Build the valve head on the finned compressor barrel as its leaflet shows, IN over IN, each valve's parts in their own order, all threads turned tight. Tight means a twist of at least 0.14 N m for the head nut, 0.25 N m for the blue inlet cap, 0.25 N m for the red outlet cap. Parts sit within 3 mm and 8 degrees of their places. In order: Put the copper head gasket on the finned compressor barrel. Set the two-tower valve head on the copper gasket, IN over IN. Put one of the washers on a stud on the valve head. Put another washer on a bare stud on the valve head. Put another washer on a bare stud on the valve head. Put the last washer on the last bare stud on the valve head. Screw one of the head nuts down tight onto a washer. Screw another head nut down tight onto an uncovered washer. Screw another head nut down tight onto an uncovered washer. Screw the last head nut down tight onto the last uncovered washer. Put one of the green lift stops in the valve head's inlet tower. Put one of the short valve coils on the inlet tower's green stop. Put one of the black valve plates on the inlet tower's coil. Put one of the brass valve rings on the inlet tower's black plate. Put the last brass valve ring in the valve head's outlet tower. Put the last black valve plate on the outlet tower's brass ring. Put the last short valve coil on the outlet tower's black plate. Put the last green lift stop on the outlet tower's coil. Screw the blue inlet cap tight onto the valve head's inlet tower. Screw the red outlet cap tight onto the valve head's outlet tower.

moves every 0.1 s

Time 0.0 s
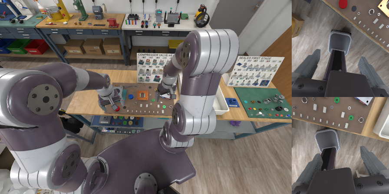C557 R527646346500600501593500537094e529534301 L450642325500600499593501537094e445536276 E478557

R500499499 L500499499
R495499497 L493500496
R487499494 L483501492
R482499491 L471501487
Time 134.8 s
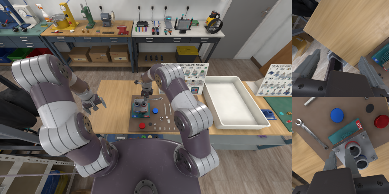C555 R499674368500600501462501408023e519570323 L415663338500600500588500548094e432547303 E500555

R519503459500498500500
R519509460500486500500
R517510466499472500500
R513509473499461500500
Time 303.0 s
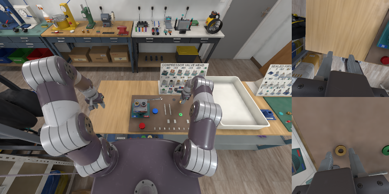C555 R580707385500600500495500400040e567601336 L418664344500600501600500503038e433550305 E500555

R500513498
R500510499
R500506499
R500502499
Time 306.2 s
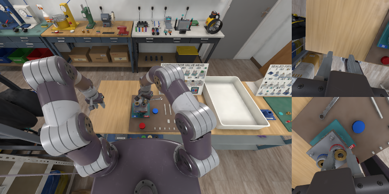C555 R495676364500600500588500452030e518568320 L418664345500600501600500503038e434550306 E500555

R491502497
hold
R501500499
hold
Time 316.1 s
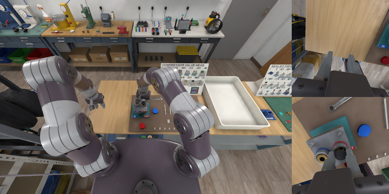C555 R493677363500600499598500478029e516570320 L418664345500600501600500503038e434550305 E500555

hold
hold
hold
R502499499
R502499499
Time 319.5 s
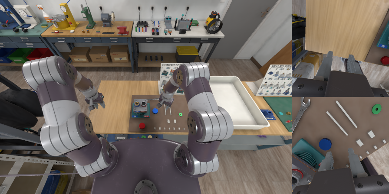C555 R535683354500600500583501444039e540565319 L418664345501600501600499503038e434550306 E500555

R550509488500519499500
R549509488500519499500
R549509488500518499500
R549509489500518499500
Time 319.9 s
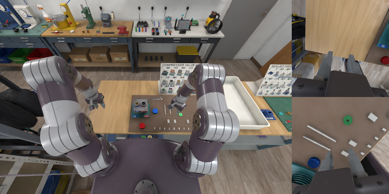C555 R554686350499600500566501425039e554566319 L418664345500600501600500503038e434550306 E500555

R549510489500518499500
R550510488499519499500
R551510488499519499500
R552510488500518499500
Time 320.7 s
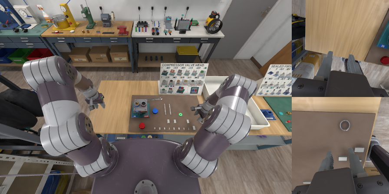C555 R602696340499600500517500401039e583577314 L418664345500600501600500503038e433550306 E500555

R537515492500506499500
R524515494
R512509497
hold
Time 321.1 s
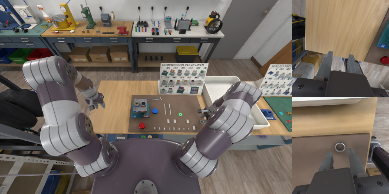C555 R613702337499600499512499401039e591584312 L418664345500600501600500503038e433550306 E500555

R500499499
hold
hold
hold
R499499500
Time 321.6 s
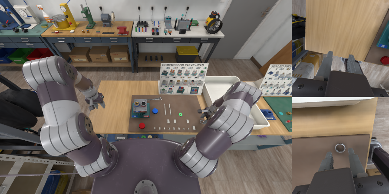C555 R614702337500600500512500401039e591584312 L418664345500600501600500503038e433550306 E500555

hold
hold
hold
R500507499
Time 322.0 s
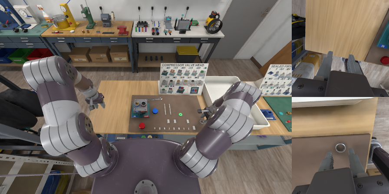C555 R614703337500600500512500401039e591584312 L418664345500600501600500503038e433550306 E500555

R501514499501501500500
R502515499
R501513499
R500510500
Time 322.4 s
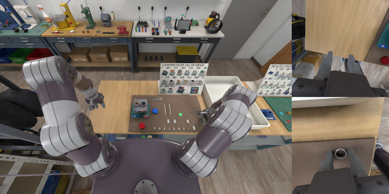C555 R614710337500600500511500401039e593589313 L418664345500600501600500503038e433550306 E500555

R499506499
R499502499
R499500499
hold
hold
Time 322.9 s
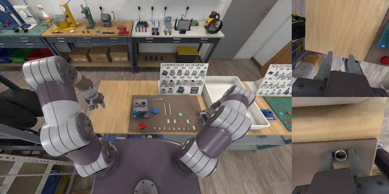C555 R614711337500600500511500401039e593591314 L418664345500600501600500503038e433550306 E500555

R500499499500500499487
hold
hold
hold
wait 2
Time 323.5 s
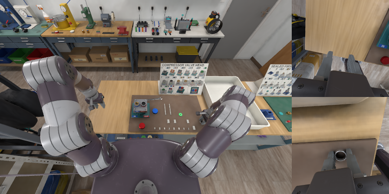C555 R614711337501600500511500401029e593591314 L418664345500600501600500503038e433550306 E500555

R493492501
R484485502500499500500
R472483504500496501500
R462483507500492501500
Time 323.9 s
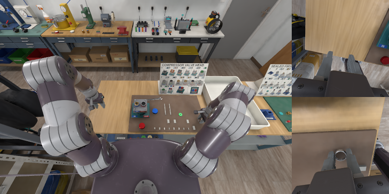C555 R607706339501600501514500401029e588585315 L418664345500600501600500503038e433550306 E500555

R456483508500488500500
R451484509500485501500
R450485509500483501500
R451486509500482501500
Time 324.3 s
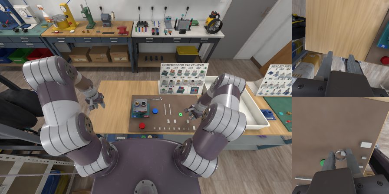C555 R587699343501600501535500406029e575577319 L418664345500600501600500503038e433550306 E500555

R451486510500481501500
R451486509499480501500
R451485509499479501500
R451485510500479501500
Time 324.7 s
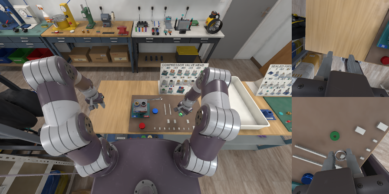C555 R566693348501600500561499421029e559571321 L418664345500600501600500503038e433550306 E500555

R451486510500478501500
R451486510500478501500
R452486509500479502500
R451485510500478502500
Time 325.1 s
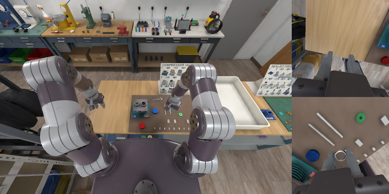C555 R547688352501600501581499441029e544567321 L418664345500600501600500503038e434550306 E500555

R451485511500479501500
R451486510500480501500
R451486510500480501500
R451485510500481501500
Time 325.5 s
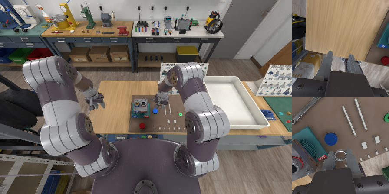C555 R522681357501600501596499473029e531565319 L418664345500600501600500503038e434550306 E500555

R452486510500483501500
R452487510500485501500
R455489509499489501500
R460492508500492501500
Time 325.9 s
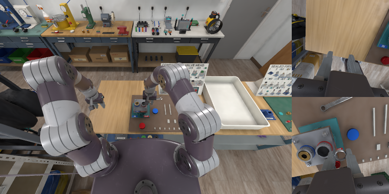C555 R502676361501600500600499495029e521566319 L418664345500600501600500503038e434550306 E500555

R471499506
R483504503500498501500
R493503501
hold
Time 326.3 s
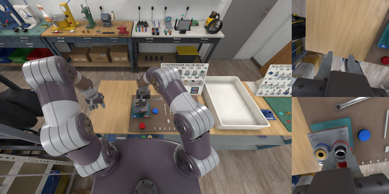C555 R493676363500600500600500499029e516569319 L418664345500600501600500503038e434550306 E500555

hold
hold
hold
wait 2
R502499499
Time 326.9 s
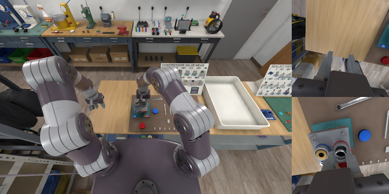C555 R492676363500600500600500499029e516569319 L418664345500600501600500503038e434550306 E500555

hold
hold
hold
R502504498
R502508498
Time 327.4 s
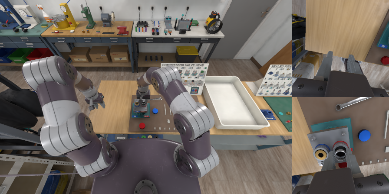C555 R493677363500600500600500499029e516570320 L418664345500600501600500503038e434550306 E500555

R501507499
R501504499
R501502499
R501502499
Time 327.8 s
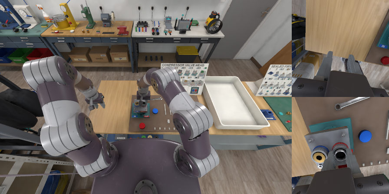C555 R493680363500600500600500499029e516571320 L418664345500600501600500503038e434550306 E500555

hold
hold
hold
R501499499500500500510
R501499499500500500507
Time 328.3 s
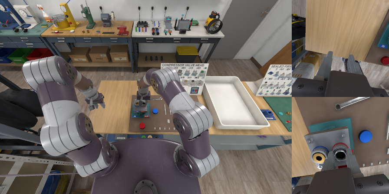C555 R493680363500600500600500499035e515572321 L418664345500600501600500503038e434550306 E500555

hold
hold
hold
R501498499
R501495499
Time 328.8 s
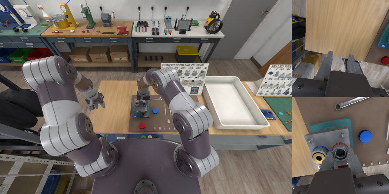C555 R493680363500600500600500499036e515572321 L418664345500600501600500503038e434550306 E500555

R501492499
R501493499
hold
hold
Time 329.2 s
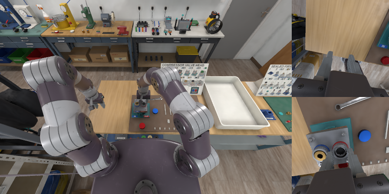C555 R493678363500600500600500499036e516570320 L418664345500600501600500503038e434550306 E500555

hold
R508492498500501500504
R516486497500502500500
R529492495500505500500
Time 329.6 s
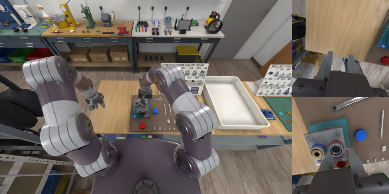C555 R498674363500600500600500497040e518567319 L418664345501600501600499503038e434550306 E500555

R541503493500509500500
R546511493500512500500
R547516494500513500500
R547518494500515499500
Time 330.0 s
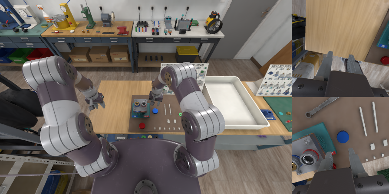C555 R517680360499600500598501478040e528566320 L418664345500600501600500503038e434550306 E500555

R547518493500516499500
R547518493500517499500
R547518493500517499500
R547518493500517499500
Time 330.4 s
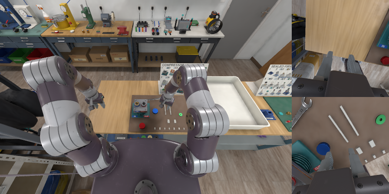C555 R538688358500600500589500454040e539569323 L418664345500600501600500503038e434550306 E500555

R547518493501517499500
R547519493501516499500
R547518494500514499500
R546518494500513499500
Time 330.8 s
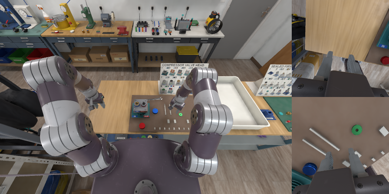C555 R558697355500600500576500435040e553575326 L418664345500600501600500503038e433550306 E500555

R544517494501511499500
R537514495501507499500
R527511495
R515506498
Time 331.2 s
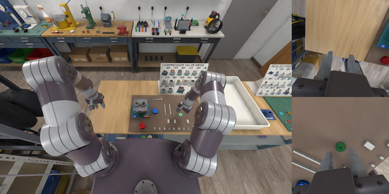C555 R572703353500600500570500428040e564581326 L418664345500600501600500503038e433550306 E500555

hold
R500499499
R499499499500500500500
R500499499
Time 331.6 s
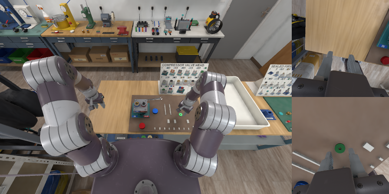C555 R573703353500600500570500428040e565581326 L418664345500600501600500503038e434550306 E500555

hold
R500501499
R500507500
R499514501
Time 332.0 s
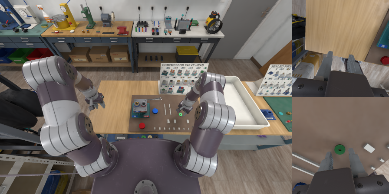C555 R573705354500600500570500428040e565583326 L418664345500600501600500503038e433550306 E500555

R499515501 L500499499
R500513499500499500500
R500509499
R500506499
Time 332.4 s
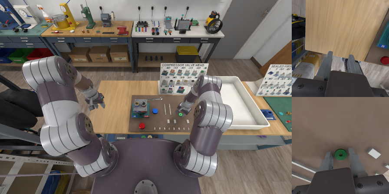C555 R573711354500600500570500429040e565588328 L418664345500600501600500503038e433550305 E500555

hold
hold
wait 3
R499499499
hold
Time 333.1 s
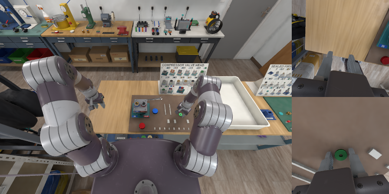C555 R573711354500600500570500429040e565589328 L418664345500600501600500503038e433550306 E500555

hold
hold
R500499500500500500487
hold
hold
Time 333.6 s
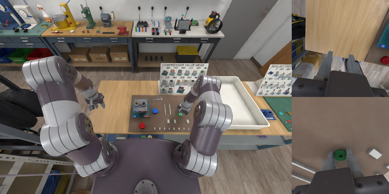C555 R572711354500600500570500429029e565589328 L418664345500600501600500503038e433550306 E500555

hold
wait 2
R496489499
R489479500
R476474501
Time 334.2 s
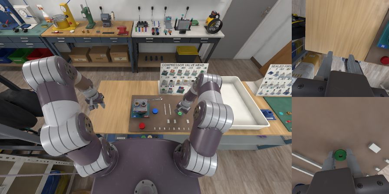C555 R570707354500600500570500429029e563585328 L418664345500600501600500503038e433550305 E500555

R464472503
R457475505
R453478505
R451480505499494500500
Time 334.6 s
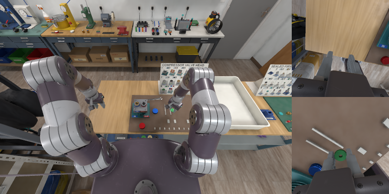C555 R550695357501600500571500430029e550575326 L418664345500600501600500503038e434550306 E500555

R451481505500487500500
R451480505500481501500
R450480505499476501500
R451481505499473501500
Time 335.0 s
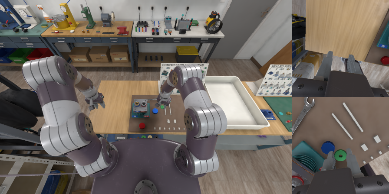C555 R528686359502600500589499455029e536570323 L418664345500600501600500503038e434550306 E500555

R451481506500471502500
R450481505500471502500
R451481505500472501500
R453483505500476501500
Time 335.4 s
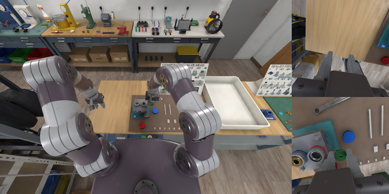C555 R509679361501600500600499491029e524567320 L418664345500600501600500503038e434550306 E500555

R456486505499480501500
R467494504499487501500
R478501503500494501500
R490503500
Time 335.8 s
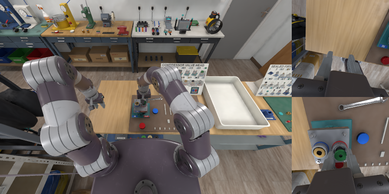C555 R493676363501600500599499512029e516569320 L418664345500600501600500503038e434550305 E500555

R498501499
hold
hold
hold
hold
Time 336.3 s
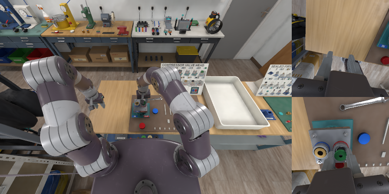C555 R493677363500600500599500512029e516570320 L418664345500600501600500503038e434550306 E500555

hold
R502499499
hold
hold
hold
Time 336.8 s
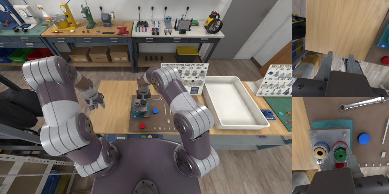C555 R493677363500600500599500512029e516570320 L418664345500600501600500503038e434550306 E500555

R501503499
R501506499
R501506499
R501504498
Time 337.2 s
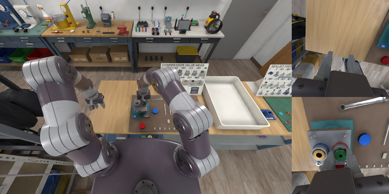C555 R493679363500600500599500512029e516571320 L418664345500600501600500503038e434550305 E500555

R501503498
R501502499
hold
hold
hold
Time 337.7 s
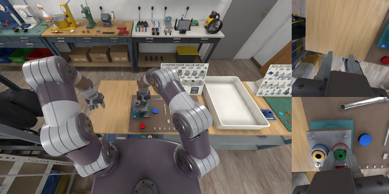C555 R493680363500600500599500512029e515572321 L418664345500600501600500503038e434550305 E500555

R501499499500500500508
hold
hold
hold
R501498499
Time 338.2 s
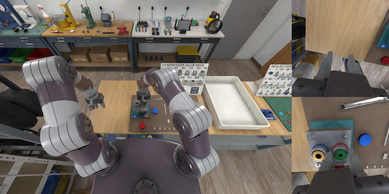C555 R493680363500600500599500512037e515572321 L418664345500600501600500503038e434550306 E500555

R501497499
R501495499
R501493499
R501493498
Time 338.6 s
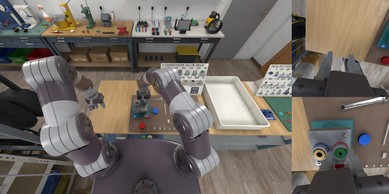C555 R493678364500600500599500512037e516571320 L418664345500600501600500503038e434550306 E500555

hold
R501499499
hold
hold
R510493498501500500523
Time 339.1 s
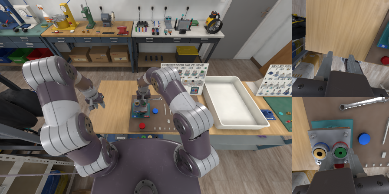C555 R493677363500600500599500512039e516570320 L418664345500600501600500503038e434550305 E500555

R522488497501501500500
R535491495500503500500
R543499495500504500500
R543513496500505500500
